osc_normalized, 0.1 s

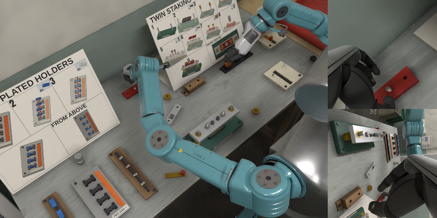R 538 -88 173, 51 18 -84, -34 94 -1, 12, tips 15 27 124, 15 66 125, 7 43 74. L 754 178 26, 0 0 -100, -100 -4 0, 30, tips 16 -16 107, 16 -78 108, 6 -43 75. Base. Camera 29 614 1006, 46 -37 -81, -64 -77 -2

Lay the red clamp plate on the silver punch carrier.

[0.000, 0.000, 0.000, 0.000, 0.000, 0.000, 0.75, 0.000, 0.000, 0.000, 0.000, 0.000, 0.000, 0.000, 0.000, 0.000, 0.000, 0.000, -0.013, 0.000, 0.000, 0.000, 0.39, 0.000, 0.000, 0.000, 0.000, 0.000, 0.000, 0.000, 0.000, 0.000, 0.000, 0.000, 0.000]
